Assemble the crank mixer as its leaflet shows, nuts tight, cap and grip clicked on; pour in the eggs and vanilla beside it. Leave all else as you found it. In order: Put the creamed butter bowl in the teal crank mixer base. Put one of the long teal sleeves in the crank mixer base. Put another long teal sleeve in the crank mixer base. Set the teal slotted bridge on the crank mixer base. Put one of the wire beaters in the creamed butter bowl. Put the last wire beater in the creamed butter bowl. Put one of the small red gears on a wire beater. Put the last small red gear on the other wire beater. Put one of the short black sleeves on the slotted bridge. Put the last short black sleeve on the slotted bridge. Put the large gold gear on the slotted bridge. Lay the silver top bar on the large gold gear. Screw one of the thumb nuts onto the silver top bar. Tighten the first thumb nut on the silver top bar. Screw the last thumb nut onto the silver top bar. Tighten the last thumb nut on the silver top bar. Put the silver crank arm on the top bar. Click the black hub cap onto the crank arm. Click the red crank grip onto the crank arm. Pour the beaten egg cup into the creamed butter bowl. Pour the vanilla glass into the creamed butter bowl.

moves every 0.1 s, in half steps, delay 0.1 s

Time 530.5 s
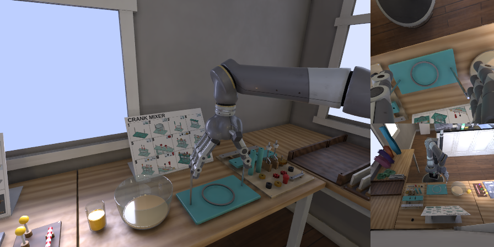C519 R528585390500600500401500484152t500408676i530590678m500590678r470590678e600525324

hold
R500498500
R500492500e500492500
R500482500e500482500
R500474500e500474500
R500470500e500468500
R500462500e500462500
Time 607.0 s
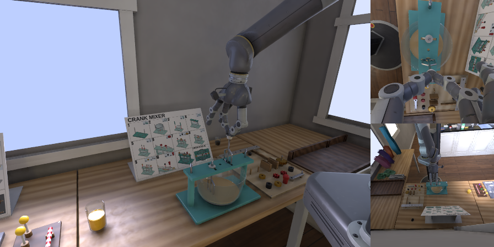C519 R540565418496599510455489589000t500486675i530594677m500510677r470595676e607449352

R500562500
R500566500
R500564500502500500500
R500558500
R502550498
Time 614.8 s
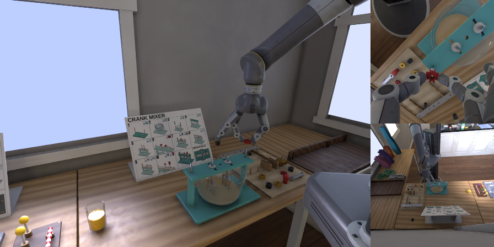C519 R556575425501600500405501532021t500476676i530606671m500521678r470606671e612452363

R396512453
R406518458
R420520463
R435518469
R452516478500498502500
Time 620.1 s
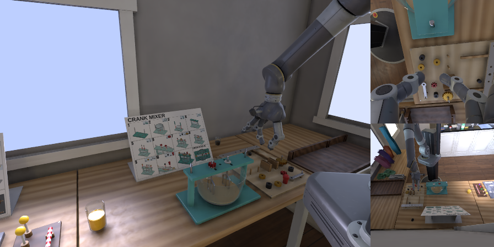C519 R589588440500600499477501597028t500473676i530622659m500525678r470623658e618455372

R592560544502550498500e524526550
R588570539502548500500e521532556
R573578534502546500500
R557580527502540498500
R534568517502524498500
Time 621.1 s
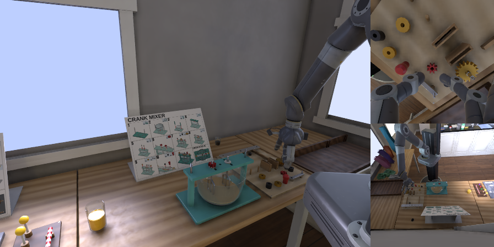C519 R617617453500600499531501595029t500473676i530622659m500525678r470623658e625469394

R500502500
hold
R500500500
hold
R500502500
R500518500500496500500
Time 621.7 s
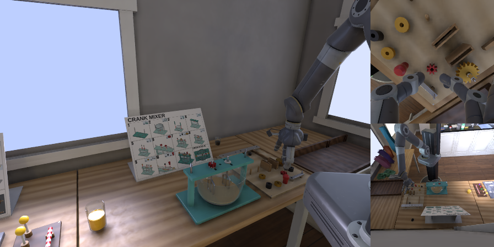C519 R617618453500600499531501595029t500473676i530622659m500525678r470623658e625470394

R500534502500494500500
R500538502500496500500
R500532500
R500522498
R500512500
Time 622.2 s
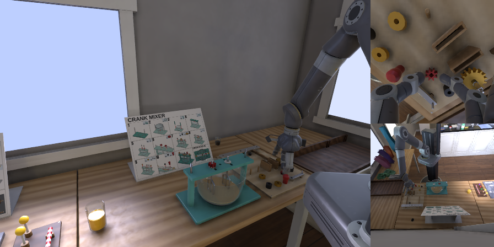C519 R617626453500600499528501596029t500473676i530622659m500525678r470623658e625474399

R500508500
R500504500
R500502500
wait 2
Rt500505500i500503498m500495500
hold
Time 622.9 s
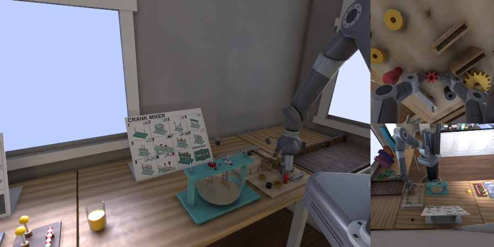C519 R617628453500600499528501596028t500473676i530622659m500525678r470623658e625475401

Rt500505500
Rt500501500m500499500
Rt500503499i500498502m500495498r500499500
Rt500504499i500493506m500494498r500496503
R500498500m500493498r500495504
R500492500i500492506r500497502
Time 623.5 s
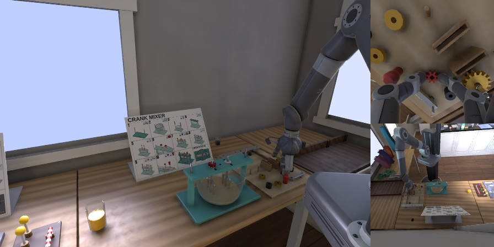C519 R617628453500600499528501596022t500476676i530622659m500521678r470619662e625475401

R500476500t500504499i500492506m500495499r500499500
R500458500i500492506r500501499
R498440498i500492505r500503498
R492424495
R475412488
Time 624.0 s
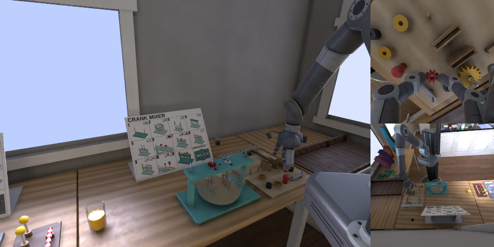C519 R616619453500600500528500596022t500476676i530610669m500521678r470610669e625470395

R454406480i500498501m500494498
R433410472
R421418465
R412428459498502500500
R406436458
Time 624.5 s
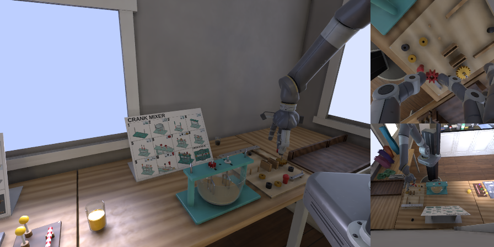C519 R602594446500600500528500596022t500476676i530606670m500521678r470614666e618457376

R402444456
R398452455498502500500
R396458453
R394464453
R394474453
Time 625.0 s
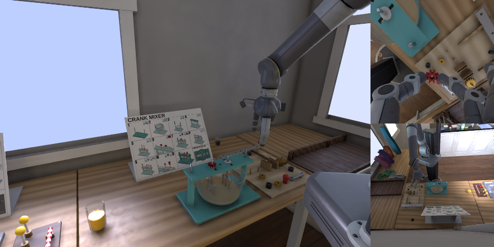C519 R575579434500600500530500595022t500476676i530606671m500521678r470614666e611452362

R394482453
R400494454498502502500
R414508461
R435522469
R456530480
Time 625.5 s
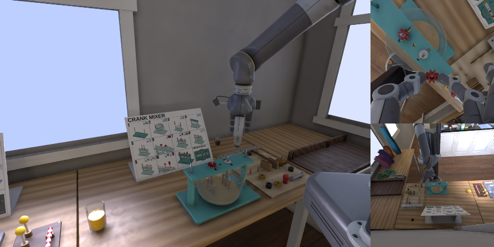C519 R547575421500600499531501595022t500476676i530606671m500521678r470614666e604452362

R475530490
R490522495
R498514498
R500508498
R500504500
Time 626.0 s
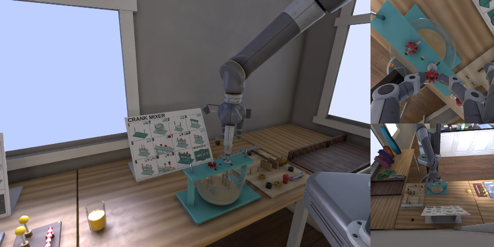C519 R540582418500600499531501595022t500476676i530606671m500521678r470614666e600455366

hold
hold
R500504500
R500508500e501504510
R500512500e501504512
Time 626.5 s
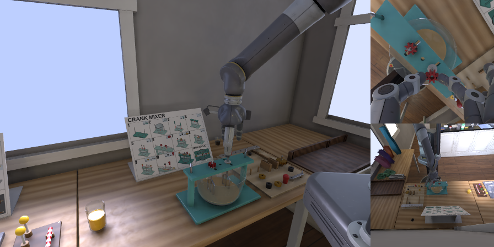C519 R540583418500600499531501595022t500476676i530606671m500521678r470614666e600455366

R500514502e497504510
R500514500e495504508
R500514500502498500500e497504508
R502516500e497506508
R502514500500500500500
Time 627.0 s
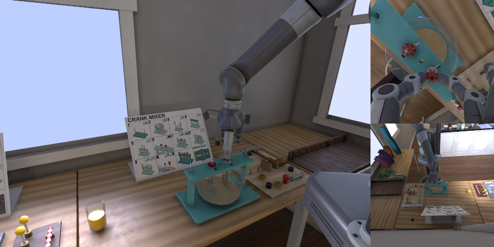C519 R540587419500600500530500595022t500476676i530606671m500521678r470614666e599456369

R500508500
hold
hold
R500506498
R500512500
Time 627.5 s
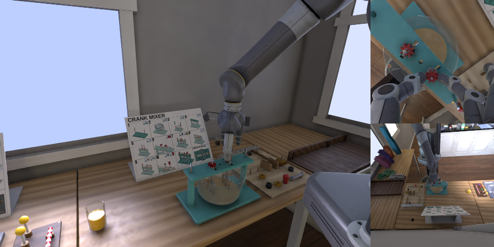C519 R540589419500600500530500595022t500476676i530606671m500521678r470614666e599457370

R500510500
R500506500
hold
hold
hold
Rt500502499m500497499
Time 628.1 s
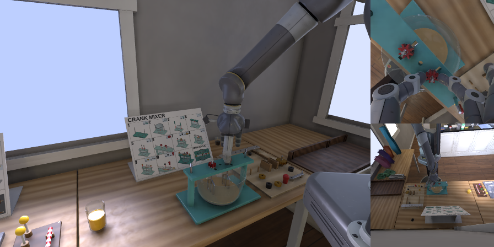C519 R540591418500600500530501595022t500476676i530606671m500521678r470614666e598457372

R500498500t500501500m500499500
R500496500t500498500m500502500
R500494500t500497500m500503500
R502478500t500496500m500504500
R504460502i500505497r500503498
R521446508500502500500i500512492r500507495
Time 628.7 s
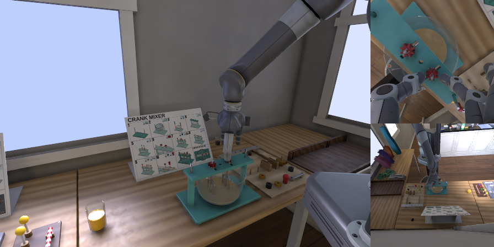C519 R540587419500600500530500595029t500473676i530606671m500525678r470614666e599456370

R542442518i500513491r500506495
R573462534500506498500i500512491r500506494
R598488548500510498500i500508494r500506495
R609508553498514500500i500505496
R611518553498518500500i500503498
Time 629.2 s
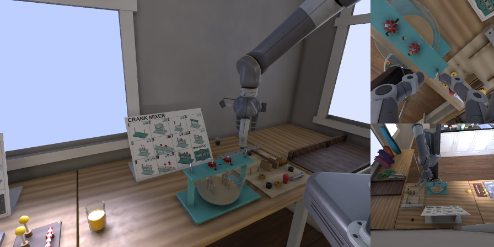C519 R558578427500600500536500593031t500472676i530623659m500526678r470623658e606452362

R609526551500520500500
R607532551502522498500
R607536551502524498500i500501499
R607540551500524498500
R605544549500524500500
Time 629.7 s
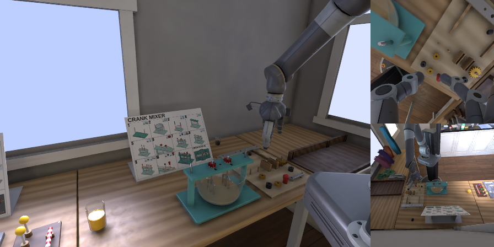C519 R589587442500600500555501584031t500472676i530623659m500526678r470624657e613454369

R603548549502524500500
R600554548502522498500
R596558546502518498500
R588564543502514498500
R580568539502512500500
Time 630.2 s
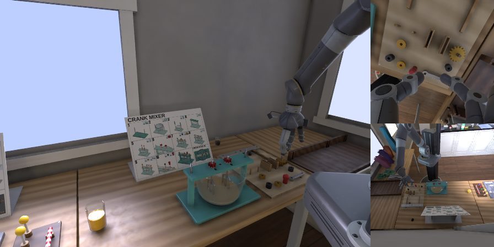C519 R617602455500600499570501571031t500472676i530623658m500526678r470624657e621462384

R559564529502508500500
R536554517
R515536507
R504520504
R502512502
